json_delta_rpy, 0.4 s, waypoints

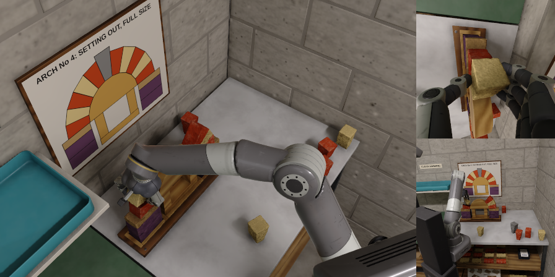R 622 393 252, 32 7 -95, 82 49 31, 50, tips 0 -38 176, 30 35 178, 0 35 178, -30 35 178. Base. Camera -118 476 1376, 59 -25 -77, -40 -92 -1

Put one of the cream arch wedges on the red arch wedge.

{"arm": {"position": {"x": 1.9, "y": -3.4, "z": -6.7}, "rotation": {"roll": 0.2, "pitch": -0.2, "yaw": 0.2}, "grip": 0.23, "thumb": {"thumb_x": 0.0, "thumb_y": 22.3, "thumb_z": -5.6}, "index": {"index_x": 0.0, "index_y": -10.5, "index_z": -2.1}, "middle": {"middle_x": 0.0, "middle_y": -10.0, "middle_z": -2.0}, "ring": {"ring_x": 0.0, "ring_y": -10.1, "ring_z": -2.0}}}
